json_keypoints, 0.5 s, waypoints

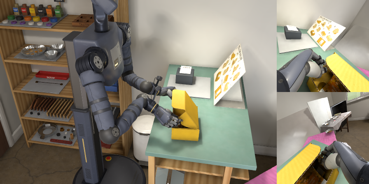R 486 -81 965, 72 43 -54, 51 -86 0, 0, tips 15 40 124, 21 57 126, 4 53 125, -13 49 122, -28 51 110. L 461 101 967, 81 -24 -54, -29 -96 0, 1, tips 16 -38 124, 21 -56 126, 4 -51 125, -13 -46 121, -27 -49 110. Base. Camera 648 -1350 1951, -25 81 -54, 96 28 -2
{"right": {"points": [398.6, -133.3, 1029.6, 480.3, -72.6, 965.4, 490.8, -90.0, 965.4], "thumb": [15.4, 39.7, 124.3], "index": [20.6, 57.3, 126.0], "middle": [4.1, 52.6, 124.6], "ring": [-12.6, 49.1, 121.8], "little": [-27.9, 50.8, 109.6]}, "left": {"points": [364.1, 129.9, 1032.2, 457.9, 91.3, 967.2, 463.8, 111.0, 967.3], "thumb": [16.0, -37.9, 124.3], "index": [20.5, -55.7, 126.5], "middle": [4.3, -51.4, 124.6], "ring": [-12.5, -45.6, 120.6], "little": [-27.5, -48.7, 109.6]}, "base": [0.0, 0.0, 0.000]}

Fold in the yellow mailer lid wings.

{"right": {"points": [410.9, -156.6, 1039.6, 480.4, -84.5, 971.9, 497.9, -107.1, 971.9], "thumb": [15.5, 34.8, 124.6], "index": [20.7, 62.3, 126.2], "middle": [4.1, 57.8, 124.8], "ring": [-12.6, 54.1, 121.8], "little": [-27.9, 55.7, 109.5]}, "left": {"points": [368.2, 136.7, 1035.4, 458.5, 93.9, 968.1, 465.3, 113.6, 968.0], "thumb": [13.1, -50.9, 119.3], "index": [20.7, -43.5, 122.5], "middle": [4.5, -49.1, 123.5], "ring": [-11.8, -46.4, 121.3]}}
